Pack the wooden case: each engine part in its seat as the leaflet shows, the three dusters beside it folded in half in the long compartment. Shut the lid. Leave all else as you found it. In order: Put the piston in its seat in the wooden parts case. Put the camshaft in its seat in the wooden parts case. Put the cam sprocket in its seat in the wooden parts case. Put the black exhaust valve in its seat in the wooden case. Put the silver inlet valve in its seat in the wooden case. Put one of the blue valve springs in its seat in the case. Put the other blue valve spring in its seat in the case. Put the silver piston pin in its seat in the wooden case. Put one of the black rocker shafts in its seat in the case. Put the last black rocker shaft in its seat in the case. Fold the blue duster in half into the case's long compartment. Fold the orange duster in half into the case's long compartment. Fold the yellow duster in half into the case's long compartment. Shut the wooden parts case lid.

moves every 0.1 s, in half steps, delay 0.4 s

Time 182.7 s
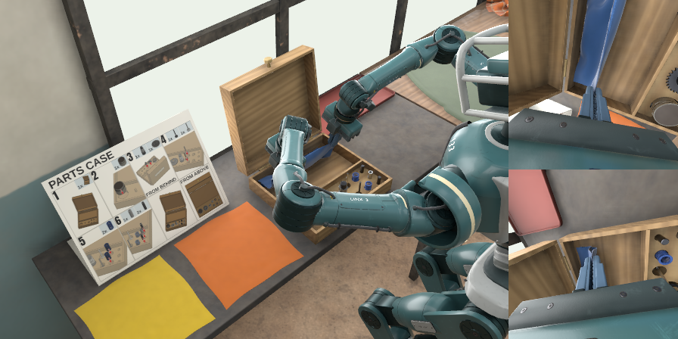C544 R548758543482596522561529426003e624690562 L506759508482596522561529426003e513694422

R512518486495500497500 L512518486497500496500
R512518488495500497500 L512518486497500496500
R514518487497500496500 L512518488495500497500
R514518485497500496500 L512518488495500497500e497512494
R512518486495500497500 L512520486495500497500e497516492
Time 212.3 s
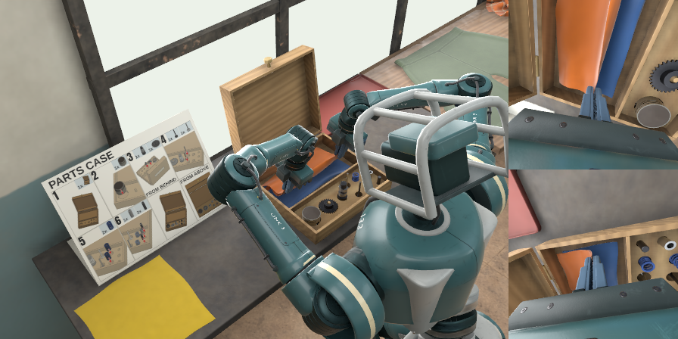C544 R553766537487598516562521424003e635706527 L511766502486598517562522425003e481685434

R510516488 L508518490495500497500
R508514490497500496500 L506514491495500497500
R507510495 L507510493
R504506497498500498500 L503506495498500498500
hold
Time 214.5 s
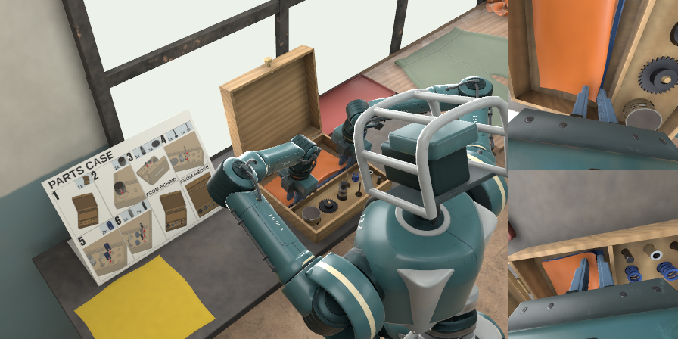C544 R557772532491599511563514423017e636708527 L515773498491599511563514424018e481689435

R500494500 L500496500
R500488500 L500490500500500498500
R500478500498500498500 L500478500
R500470500 L500468500498500498500
R500462500498500498500e500482498 L500460498497500496500
R500456500497500496500e496478499 L500456498495500497500
R498454498495500495500e490478500 L498454498495500497500
R496454499495500495500 L497454496495500495500
R495454497493500495500 L495454495493500495500
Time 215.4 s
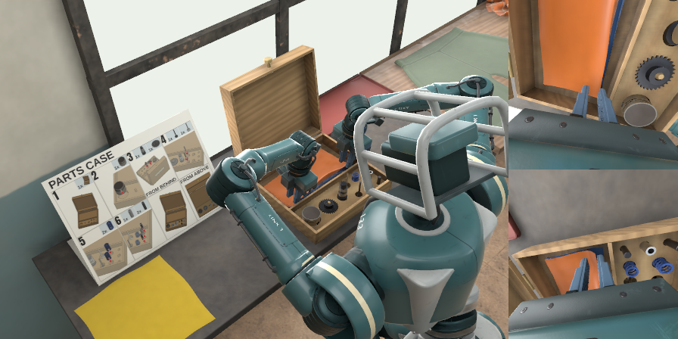C544 R557768532492599509563512423017e636707526 L515769498492599510563513424018e480687434

R495454495493500495500 L495454495493500495500
R495458495493500495500 L495458497493500495500
R493462497495500495500 L495460497493500495500
R495468497495500495500 L495468497495500495500
R497476496 L497476496497500496500
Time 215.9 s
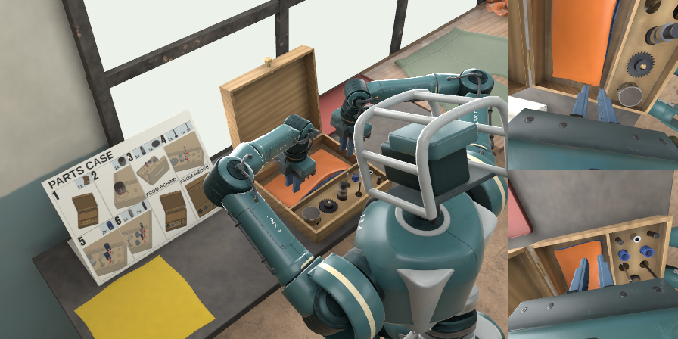C544 R557757532495600506563508423017e634702526 L514758497495600507564508423018e479684431

R498486498498500498500 L498486498498500498500
hold
L500500500
R500500500
hold
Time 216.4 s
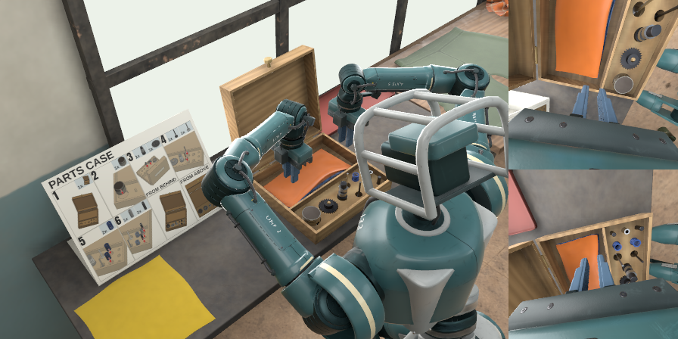C544 R556747531499600500563501423017e630698527 L513747496500600501564501423018e479682430

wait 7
B500503500
B500508500
B500513500
B500516500
B500520500
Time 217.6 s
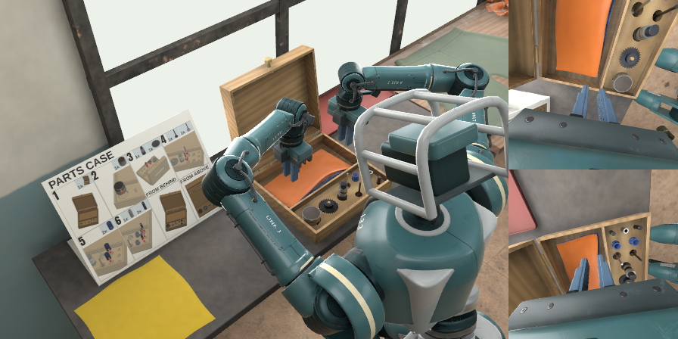C544 R555746531500600500564500423017e630698527 L513746496500600500564500423018e479682430

B500524499
B500528499
B500530500
B500533500
B501535500
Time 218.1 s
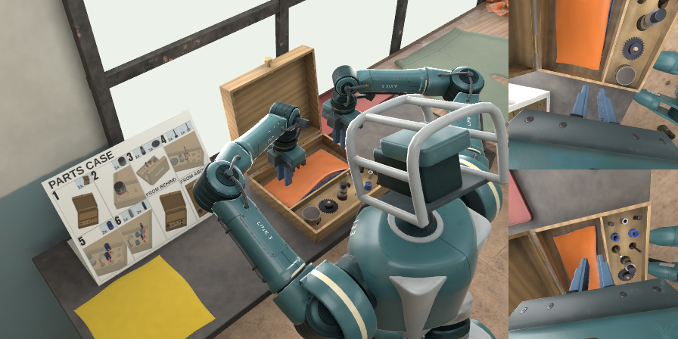C544 R550746526500600500563500423017e625698522 L508746491500600500564500423018e474682425

B501537499
B500538500
B500539500
B500539500
B500539499
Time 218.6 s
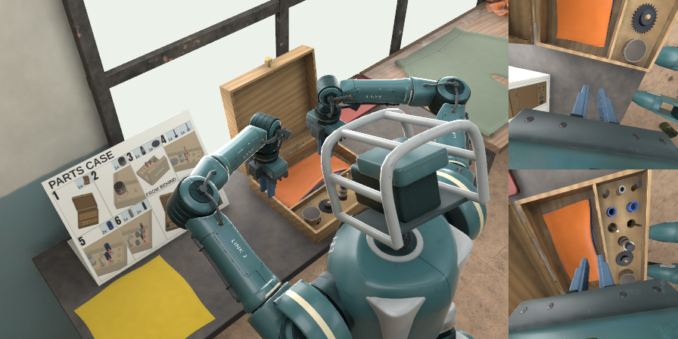C544 R538746516500600500563500423017e612698511 L496746481500600500563500423018e461682415

B500538499
B500537499
B500535500
B500533500
B501531500
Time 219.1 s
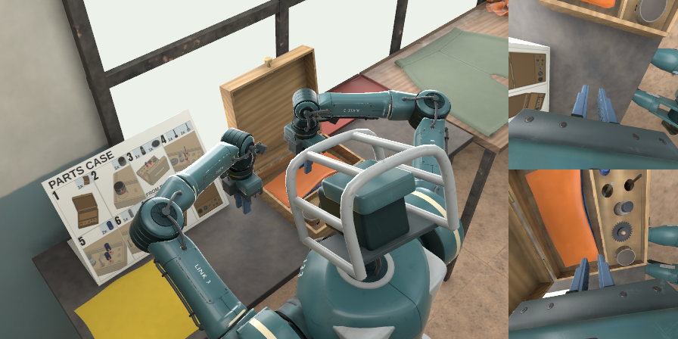C544 R523746502500600500563500423017e597698498 L480746468500600500563500423018e446682402

B501528500
B500524500
B500521499
B500517499
B500513500
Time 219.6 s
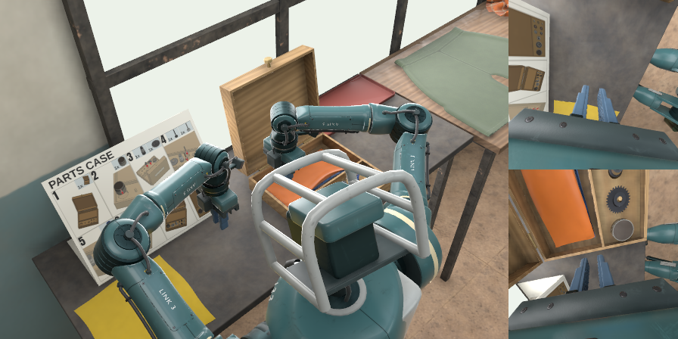C544 R509746491500600500563500422017e583698486 L466746456500600500563500423018e432682390

B500508500
B500504500
hold
hold
R493500493 L493500493
